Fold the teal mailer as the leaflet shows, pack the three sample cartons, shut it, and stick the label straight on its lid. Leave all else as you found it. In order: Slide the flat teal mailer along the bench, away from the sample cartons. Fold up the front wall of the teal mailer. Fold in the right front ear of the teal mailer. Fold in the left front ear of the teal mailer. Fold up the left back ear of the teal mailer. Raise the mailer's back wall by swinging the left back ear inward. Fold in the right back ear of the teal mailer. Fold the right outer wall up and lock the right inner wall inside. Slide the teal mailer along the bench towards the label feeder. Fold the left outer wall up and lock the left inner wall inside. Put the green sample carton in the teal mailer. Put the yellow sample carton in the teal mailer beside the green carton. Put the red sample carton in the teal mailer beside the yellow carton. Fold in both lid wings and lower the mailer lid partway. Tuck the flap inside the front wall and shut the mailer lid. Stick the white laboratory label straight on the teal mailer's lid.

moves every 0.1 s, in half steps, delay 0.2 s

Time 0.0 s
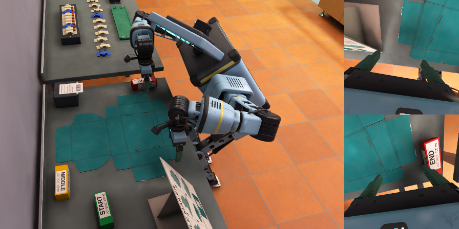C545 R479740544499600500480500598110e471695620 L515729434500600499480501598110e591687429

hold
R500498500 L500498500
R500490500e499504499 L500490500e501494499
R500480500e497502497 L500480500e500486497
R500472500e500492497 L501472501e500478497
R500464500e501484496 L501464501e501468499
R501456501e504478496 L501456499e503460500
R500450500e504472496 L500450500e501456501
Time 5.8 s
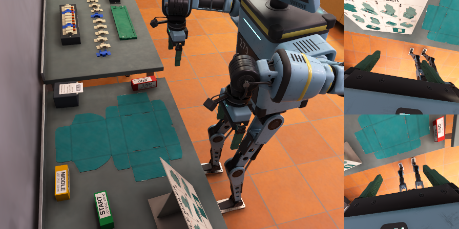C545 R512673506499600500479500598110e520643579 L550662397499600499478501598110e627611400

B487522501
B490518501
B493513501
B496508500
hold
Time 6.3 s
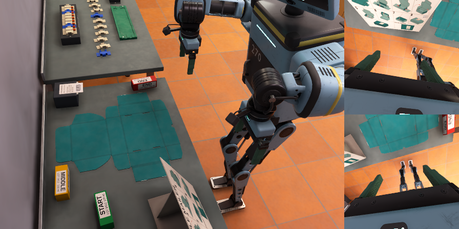C545 R523673494499600500478500598110e531643566 L562662384499600499478500598110e639611387

hold
hold
L500500500
R501500499 L503502494
L506506489501498504500
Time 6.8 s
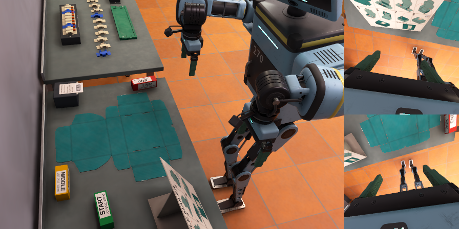C545 R524673493499600500478500598110e532643565 L562662384499600499478501598110e640611387

L507510482503496506500
L510514476503496506500
L513518471503496509500e527524488
L513526468503496511500
L513534468504496513500
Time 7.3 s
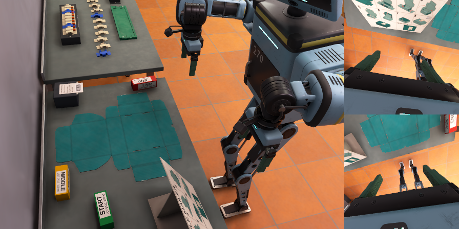C545 R524673493499600500478500598110e532643565 L564664380496600501476499597110e643615385

L512542469505498511500e530554479
L506548472507500513500e529558481
L499554479507500516500e526568481
L490562490508502517500
L479568501508506517500e506584483
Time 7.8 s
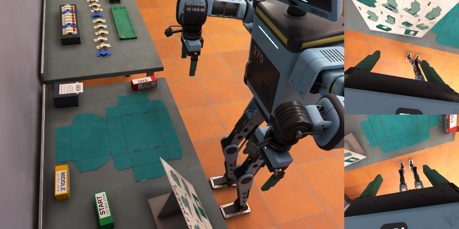C545 R524673493499600500478500598110e532643565 L567673371485599505474491596110e652628380

L466568513508510517500e496588487
L454566527507512519500e485588487
L441564543505516520500e473592495
L431558558505520520500e459588498
L418552573504524518500e443580502
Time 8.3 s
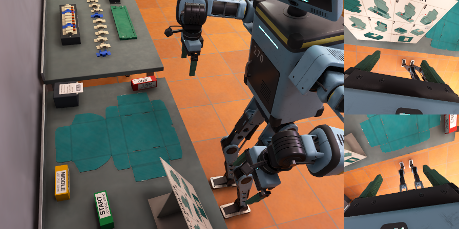C545 R524673493499600500478500598110e532643565 L560691373469594514483480597110e653650376

L413540583500528517500e432572507
L414536596495532515500e419568514
L419528600491534511500e413556519
L423518599486536508500e408542525
L429516599481538507500e403532529
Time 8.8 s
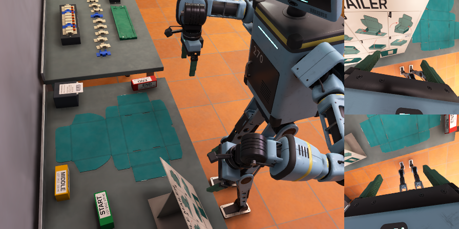C545 R524673493499600500478500598110e532643565 L537705395459588524513479597110e632675378

L436510595479536504500e405520533
L443502588474536502500e406508538
L449494580472534502500e411498538
L453490575469532502500e416492539
L460486568469528502500e423488541
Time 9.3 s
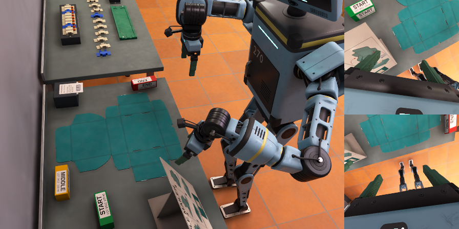C545 R524672493499600500478500598110e532643565 L520708418464591521543496590110e611680385

L465478559472524502500e434480538
L471478553473522504500e441478537
L476480545476520504500e451480533
L479480536479516504500e461482529
L482482528482512504500e467482526
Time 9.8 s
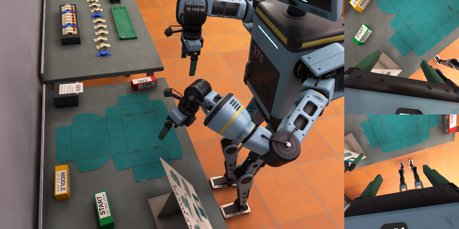C545 R524673493499600500478500598110e532643565 L508703437465594502565522572110e588675397

L488486522486508503500
L493490515490506501500
hold
L499500501
hold
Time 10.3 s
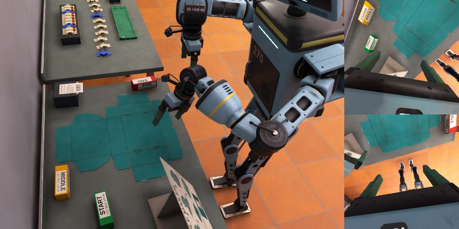C545 R524673493499600500478500598110e532643565 L505700443463593493571533563110e582672401

hold
R477540516501478501485e495492527 L478536524497508503495
R453580534501456504472e493498548 L455574549496518504490
R438596545503448506500e490524551 L445594561496520504500
R440592544503446506474e493540542 L442586561496520507495
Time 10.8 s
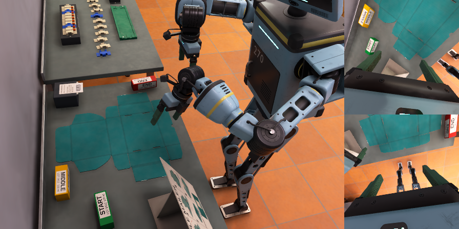C545 R521679495498600501468499595101e532642567 L502705446462592493573534559100e581673403

R443596541504446504500e494550537 L448594558496520507500
R445592538503446506486e496546534 L448586555496520507495
R444594540503446506500e499546534 L446588557496520507500
R443594541503446506487e501544530 L444588560496520507495
R441596543503446506500e502544526 L445592561496520507500
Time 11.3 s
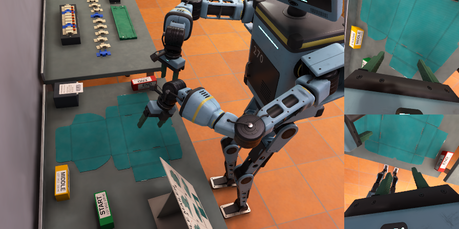C545 R505704506493600502426494567054e530652579 L487729461457590497581540543090e574682417

R444594540503446506486e504542521 L449588554496518507500
R444592540503446506500e504542518 L470578535497512506500
R444594540503446506486e505542511 L490566513
R443594538503446506500e507542507 L499552499
R443592538501446507487e508542500 L499536499
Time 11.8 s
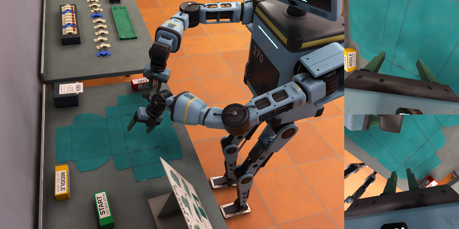C545 R489730517488599500403489523020e530664585 L475752474453588500584545529085e568690438

R444596540503446506500e509546492 L500530500
R447592537503448506500e509546483 L500520503
R468582522501468504500e509542478 L501518501
R489566505e509536478 L499514499
R499550499e509526480
